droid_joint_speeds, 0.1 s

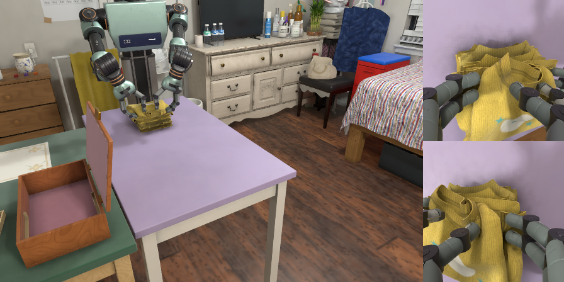R joints 44 -3 68 22 -110 93, 620 -120 87, 1 39 -92, 13 -91 -38, 30, tips 0 -25 146, 12 22 146, -12 22 145. L joints 52 -16 51 16 -102 112, 622 -11 88, -7 -42 -90, 12 -90 41, 35, tips 0 28 146, 12 -24 145, -12 -25 146. Torso joints 649. Base. Camera 1868 -245 563, -83 31 -46, 36 93 -3

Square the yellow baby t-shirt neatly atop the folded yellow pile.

[-0.04, -0.08, 0.15, -0.22, -0.04, -0.02, 0.74, 0.000, 0.000, 0.000, 0.000, 0.000, 0.000, 0.000, 0.000, 0.000, 0.08, -0.09, -0.02, -0.28, -0.10, 0.09, 0.68, 0.000, 0.000, 0.000, 0.000, 0.000, 0.000, 0.000, 0.000, 0.000, 0.000, 0.000, 0.000, 0.00]
